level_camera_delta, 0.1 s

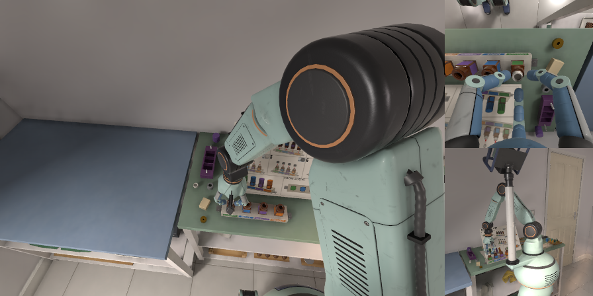R 30 660 291, -1 100 -3, -81 1 59, 33, tips 0 -25 146, 21 12 147, -21 12 146. Base. Camera 1562, 0 79 62, 100 0 0

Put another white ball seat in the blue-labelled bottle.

R474484519500495500501t500499500i500500500m499500500 B500500500
